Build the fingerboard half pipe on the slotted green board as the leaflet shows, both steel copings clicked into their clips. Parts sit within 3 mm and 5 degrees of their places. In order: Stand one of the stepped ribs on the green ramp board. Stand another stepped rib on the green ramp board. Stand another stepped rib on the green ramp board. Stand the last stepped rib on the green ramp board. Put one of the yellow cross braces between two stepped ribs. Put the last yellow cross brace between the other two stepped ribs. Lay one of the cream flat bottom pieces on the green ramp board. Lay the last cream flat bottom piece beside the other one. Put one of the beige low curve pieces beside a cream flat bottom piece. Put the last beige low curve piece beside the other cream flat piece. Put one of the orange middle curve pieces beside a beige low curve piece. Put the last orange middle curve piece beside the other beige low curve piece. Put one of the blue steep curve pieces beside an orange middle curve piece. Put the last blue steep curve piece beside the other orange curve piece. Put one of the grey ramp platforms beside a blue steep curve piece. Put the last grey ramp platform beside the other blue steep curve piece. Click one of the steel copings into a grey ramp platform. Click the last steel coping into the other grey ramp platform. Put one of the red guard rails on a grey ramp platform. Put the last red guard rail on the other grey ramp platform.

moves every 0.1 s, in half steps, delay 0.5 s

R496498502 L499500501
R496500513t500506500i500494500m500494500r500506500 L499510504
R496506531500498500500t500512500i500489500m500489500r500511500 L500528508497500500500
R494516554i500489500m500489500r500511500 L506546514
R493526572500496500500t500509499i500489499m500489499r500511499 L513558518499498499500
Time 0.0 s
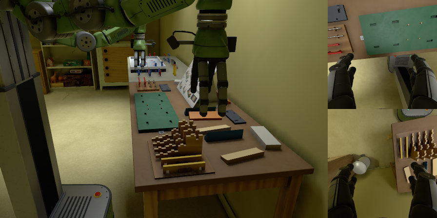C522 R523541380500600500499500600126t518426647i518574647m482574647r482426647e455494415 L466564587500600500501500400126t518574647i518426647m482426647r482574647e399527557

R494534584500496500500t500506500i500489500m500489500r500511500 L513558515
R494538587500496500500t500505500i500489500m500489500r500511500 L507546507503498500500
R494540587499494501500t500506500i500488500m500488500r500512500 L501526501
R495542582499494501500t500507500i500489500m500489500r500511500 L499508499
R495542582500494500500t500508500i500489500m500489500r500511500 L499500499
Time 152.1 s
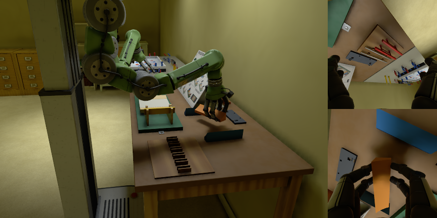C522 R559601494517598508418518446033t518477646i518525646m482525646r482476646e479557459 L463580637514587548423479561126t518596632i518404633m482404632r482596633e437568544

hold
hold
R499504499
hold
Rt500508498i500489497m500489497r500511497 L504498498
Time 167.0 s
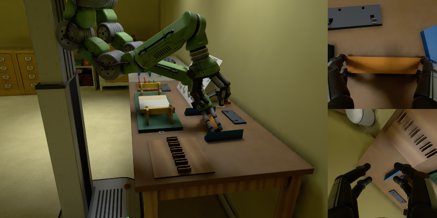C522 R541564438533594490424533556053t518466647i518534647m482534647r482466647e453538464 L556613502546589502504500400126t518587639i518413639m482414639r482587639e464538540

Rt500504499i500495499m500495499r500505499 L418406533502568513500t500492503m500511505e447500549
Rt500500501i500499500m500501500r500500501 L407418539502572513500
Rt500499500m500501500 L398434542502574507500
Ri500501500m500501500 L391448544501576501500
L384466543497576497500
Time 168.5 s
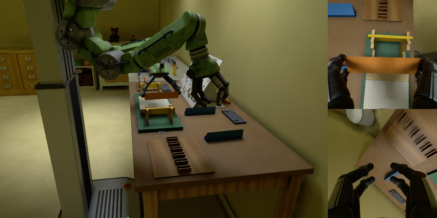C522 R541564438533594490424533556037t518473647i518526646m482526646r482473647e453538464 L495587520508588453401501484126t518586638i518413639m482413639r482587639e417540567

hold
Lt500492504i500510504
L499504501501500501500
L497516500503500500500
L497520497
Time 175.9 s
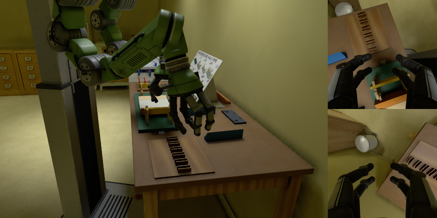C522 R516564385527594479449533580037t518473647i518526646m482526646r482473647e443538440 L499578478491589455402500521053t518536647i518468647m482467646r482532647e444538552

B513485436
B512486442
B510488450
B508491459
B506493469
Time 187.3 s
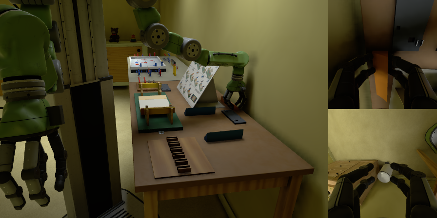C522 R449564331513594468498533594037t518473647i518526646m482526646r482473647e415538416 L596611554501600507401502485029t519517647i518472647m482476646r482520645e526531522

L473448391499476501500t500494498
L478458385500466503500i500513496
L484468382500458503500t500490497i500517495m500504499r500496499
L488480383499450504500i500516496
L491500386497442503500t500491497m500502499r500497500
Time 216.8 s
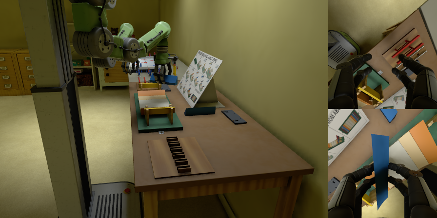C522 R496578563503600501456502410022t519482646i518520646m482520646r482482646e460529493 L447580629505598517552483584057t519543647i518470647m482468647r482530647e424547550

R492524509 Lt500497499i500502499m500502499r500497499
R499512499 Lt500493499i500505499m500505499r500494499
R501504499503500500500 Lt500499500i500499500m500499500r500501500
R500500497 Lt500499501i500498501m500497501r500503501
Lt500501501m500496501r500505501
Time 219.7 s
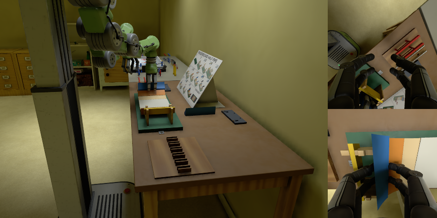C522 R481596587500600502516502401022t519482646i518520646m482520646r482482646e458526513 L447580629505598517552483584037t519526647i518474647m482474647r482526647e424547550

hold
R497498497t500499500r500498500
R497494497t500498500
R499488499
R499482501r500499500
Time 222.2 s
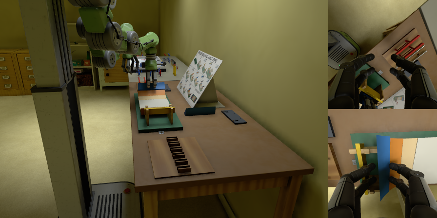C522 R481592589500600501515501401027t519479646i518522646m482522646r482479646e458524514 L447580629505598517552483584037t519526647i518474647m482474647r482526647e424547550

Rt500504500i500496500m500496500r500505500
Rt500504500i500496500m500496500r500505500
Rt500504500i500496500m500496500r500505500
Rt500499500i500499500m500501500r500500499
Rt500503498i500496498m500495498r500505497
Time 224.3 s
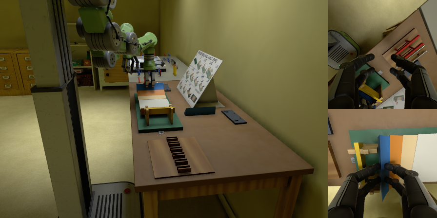C522 R479592588500600500515500401006t519490645i518512645m482512645r482490646e456525514 L447580629505598517552483584037t519526647i518474647m482474647r482526647e424547550

hold
R501502499t500506498i500491497m500490497r500510496
Rt500502500i500496499m500496499r500504499
Rt500499500i500501500m500501500r500499500
R500500497
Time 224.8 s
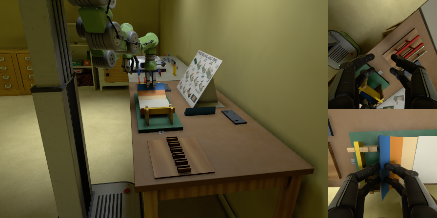C522 R480593588500600500515500401006t519490645i518512645m482512645r482490646e457524515 L446580629506598517552483584037t519526647i518474647m482474647r482526647e424547550

R500490497t500499499i500502500m500502500r500499499
R500476497500502500500t500498499i500503500m500503500r500498499
R505454491500518500500t500495500i500505500m500505500r500495500
R512440484500538500500t500489501i500511501m500511501r500488501
R526442472501558499500t500489501i500511501m500511501r500488501
R539450460500572497500t500491501i500509501r500490500
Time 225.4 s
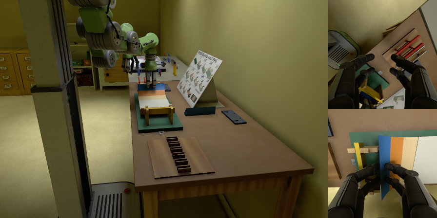C522 R480593588500600500515500401009t519488646i518512645m482512645r482488647e457524515 L446580629506598517552483584037t519526647i518474647m482474647r482526647e424547550

R548466451500578497500m500505500
R553476448501580499500
R553486445501580499500r500499500
R554492444501580499500
R557500444501578499500
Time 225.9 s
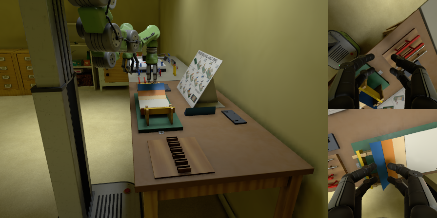C522 R484581585501600501489501401027t519478646i518521646m482521646r482479647e458523512 L447580629506598517552483584037t519526647i518474647m482474647r482526647e424547550

R558506442501578499500
R558510442503580500500
R560514441501580501500
R561516442501578501500
R564520442501578501500
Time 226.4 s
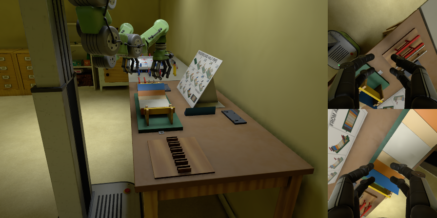C522 R496576573503600501429503429036t519474647i518526646m482526646r482474646e462527503 L447580629505598517552483584037t519526647i518474647m482474647r482526647e424547550

R567524445500578503500
R569526446500578503500
R570530448500580503500
R569534449500580500500
R569538452500580500500
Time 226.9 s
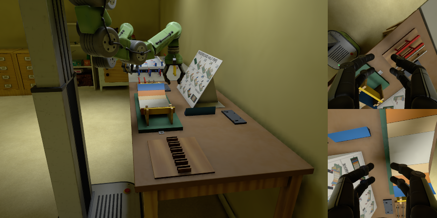C522 R515579557503600501400503504036t519474647i518526646m482526646r482474646e468532495 L447580629506598517552483584037t519526647i518474647m482474647r482526647e424547550

R568540456499578501500
R557546465500574500500
R541548473501566499500
R521538484501542499500
R505524494501518499500
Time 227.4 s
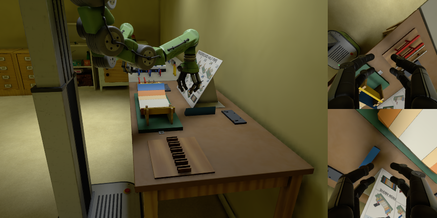C522 R533587542501600500429500570036t519474647i518526646m482526646r482474646e477536491 L447580629506598517552483584037t519526647i518474647m482474647r482526647e424547550

hold
hold
hold
R499500499
R499502499
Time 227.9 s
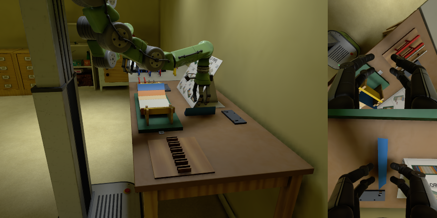C522 R547599534499600500482500598036t519474647i518526646m482526646r482474646e484537489 L447580629505598517552483584037t519526647i518474647m482474647r482526647e424547550

R497514500
R497530500500498500500
R497540500
R499542499
R499536499
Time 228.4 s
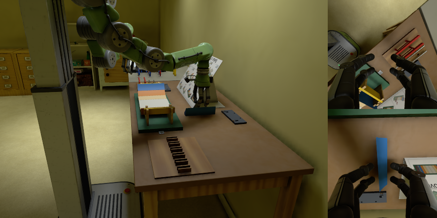C522 R547600534500600500484500599036t519474647i518526646m482526646r482474646e484537489 L447580629505598517552483584037t519526647i518474647m482474647r482526647e424547550

R497528497
R500516497
R500508497
hold
R499500499
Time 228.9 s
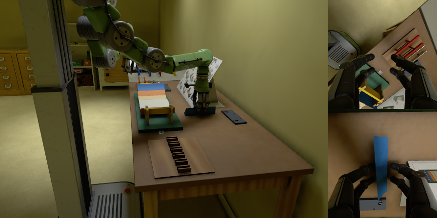C522 R547609535500600500483500599036t519474647i518526646m482526646r482474646e485538490 L447580629505598517552483584037t519526647i518474647m482474647r482526647e424547550

hold
hold
Rt500503500i500497500m500498500r500502500
Rt500506500i500495500m500496500r500505500
hold
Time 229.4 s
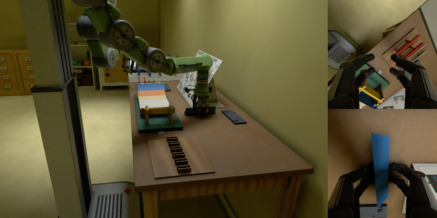C522 R547613535500600500483500599036t519474647i518526646m482526646r482474646e485538490 L447580629505598517552483584037t519526647i518474647m482474647r482526647e424547550

Rt500506500i500495500m500496500r500505500
Rt500506500i500495500m500496500r500505500
Rt500501499i500498500m500496500
Rt500500499i500500499m500496500r500505500
Rt500505498i500494498m500497499r500504499
Rt500510497i500488496m500491497r500510496
Rt500514496i500482494m500485494r500515494
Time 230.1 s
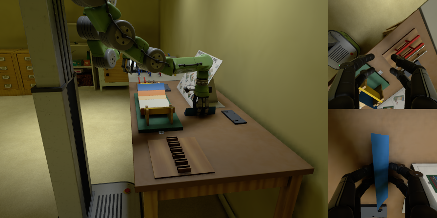C522 R547613535500600500483500599026t519480647i518521647m482523646r482478646e485538490 L447580629505598517552483584037t519526647i518474647m482474647r482526647e424547550

Ri500481494m500484494r500516494
Rm500484494
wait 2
R497488497 Lt500505500i500495500m500495500r500505500
R496474496 Lt500510500i500489500m500489500r500510500
R484448491499500501500 Lt500515500i500484500m500484500r500515500
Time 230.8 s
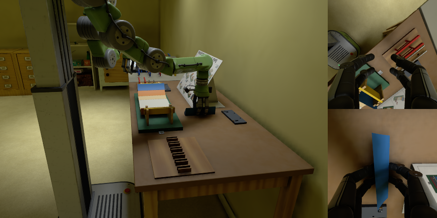C522 R547613535500600500483500599022t519482647i518520647m482520646r482482646e485538490 L447580629505598517552483584037t519526647i518474647m482474647r482526647e424547550

R467422483497500503500 Lt500517500i500482500m500482500r500518500
R445410477493500507500 Lt500518500i500481500m500481500r500519500
R427414473491502510500 Lt500518500i500481500m500481500r500519500
R412436471499502501500 Lt500519499i500481499m500481499r500519499
R408460470507502493500 Lt500519499i500481499m500481499r500519499
R421478471505500494500e430516455 Lt500516499i500481498m500481498r500519498e500502500
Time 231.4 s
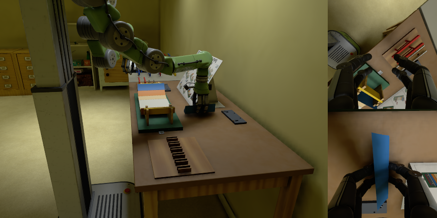C522 R546610534500600500483500599022t519482647i518520647m482520646r482482646e483539489 L447580629505598517552483584049t519533647i518468647m482468647r482532647e424547550

R444488478 Lt500516496i500482496m500482496r500519496
R471496490 Lt500515493i500482492m500482492r500518492
Lt500518489i500482489m500482489r500518489
R499500499 Lt500516488i500483489m500483489r500516489
Lt500511491
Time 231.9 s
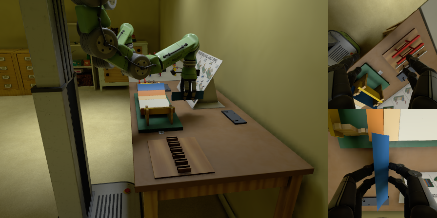C522 R526589527499600499485501599022t519482647i518520647m482520646r482482646e468544480 L447580629505598516552483584112t519565647i518437647m482437647r482563647e424547550

hold
hold
hold
R496500499 L498496496
hold
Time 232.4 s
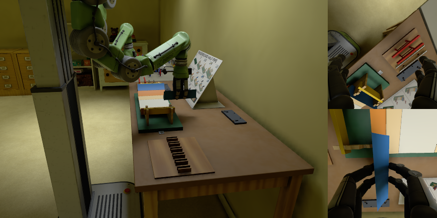C522 R519588525500600500484500599022t519482647i518520647m482520646r482482646e462544476 L447580629505598517552483584126t519591636i518410636m482410636r482590637e424547550

hold
hold
R499494499 L497494497
R499480499e501482499 L497482497e500482500
R500464497e501464499 L499464499e500464500
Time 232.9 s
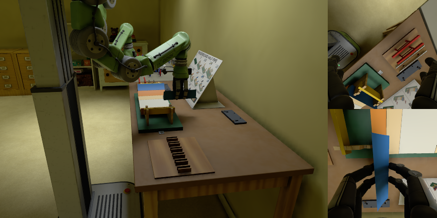C522 R519588525500600500484500599022t519482647i518520647m482520646r482482646e462544476 L447580629505598517552483584126t519596631i518404633m482404633r482596633e424547550

R500450497e500450500 L499452499e500450500
R497446497e500448500 L497446497e500448500
R497446497e500450500 L497446497e500450500
R499454499e500454500 L499454499e500454500
R500466500e500464500 L499468499e499464499
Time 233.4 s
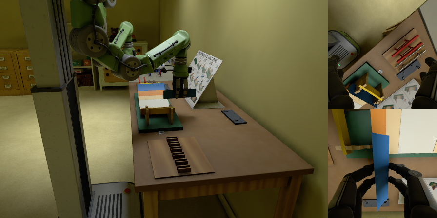C522 R519585525500600500484500599022t519482647i518520647m482520646r482482646e462543476 L447577629505598517552483584126t519596631i518404633m482404633r482596633e424546550

R499482499e500482500 L499484499
Re499496499
hold
R499498499
hold
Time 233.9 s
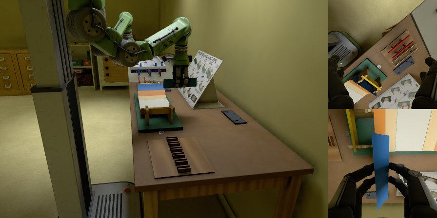C522 R519572525500600500484500599022t519482647i518520647m482520646r482482646e462529476 L446564629505598517552483584126t519596631i518404632m482404633r482596633e424532550

R496498496
R475502488499500499500
R448510477497500497500
R418526462494502497500
R398538452493502499500
R406552449
R426562454
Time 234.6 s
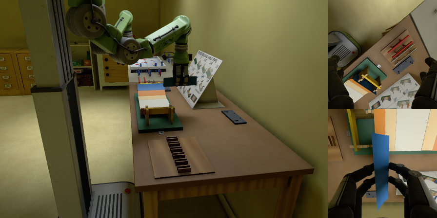C522 R519571525500600499484500599022t519482647i518520647m482520646r482482646e462527476 L447563629505598517552483584126t519596631i518404632m482404633r482596633e424530550

R459552471
R487532491
R500514500
R500504500
hold
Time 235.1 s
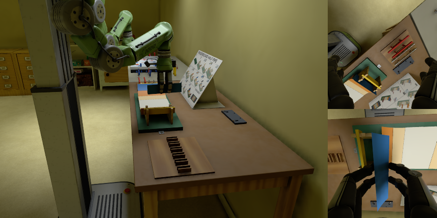C522 R498579515502600495485505599022t519482647i518520647m482520646r482482646e445533463 L446563629506598517552483584126t519596631i518404632m482404633r482596633e424530550

L497498497
hold
R499498499499500501500
R497500500499500504500
R497512500499498504500
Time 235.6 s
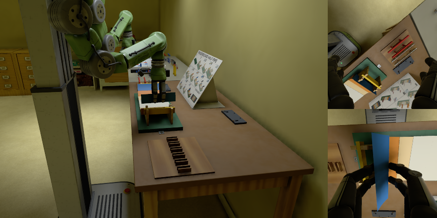C522 R493587511501600495485505599022t519482647i518520647m482520646r482482646e441536458 L447563629505598517552483584126t519596631i518404632m482404633r482596633e424530550

R500524497
R500526494
R500522492
R500520492
R500520494503500500500
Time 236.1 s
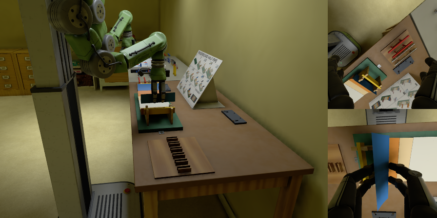C522 R492587511499600495485505599022t519482647i518520647m482520646r482482646e441536459 L446563629506598517552483584126t519596631i518404632m482404633r482596633e424530550

R500518497506500500500
R500512497506500500500
R499506499506500500500
R499504499504500501500
hold
